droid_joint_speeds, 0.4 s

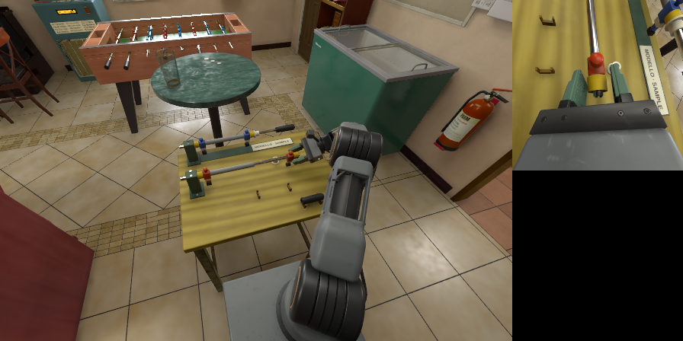R joints 34 61 69 53 89 22, 562 -162 79, 16 87 -47, 94 2 34, 40. Torso joints 407. Camera 15 146 692, 63 -17 -75, -26 -97 0

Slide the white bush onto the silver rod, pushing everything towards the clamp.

[0.00, -0.01, 0.01, 0.00, -0.01, 0.00, 0.58, 0.000]
